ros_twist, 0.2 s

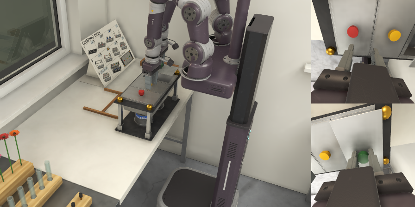R 319 -55 1023, 0 -1 -100, -1 -100 1, 27. L 283 142 1021, 0 0 -100, -10 -99 0, 46. Base. Camera -265 1464 1861, 31 -77 -55, -92 -39 4

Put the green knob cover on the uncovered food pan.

right_twist: {linear: {x: 0.001, y: 0.032, z: -0.057}, angular: {x: 0.00, y: 0.00, z: 0.00}}
right_gripper: {position: 0.021}
left_twist: {linear: {x: 0.002, y: 0.002, z: -0.001}, angular: {x: 0.00, y: 0.00, z: 0.00}}
left_gripper: {position: 0.046}
cmd_vel: {linear: {x: 0.000, y: 0.000}, angular: {z: 0.00}}
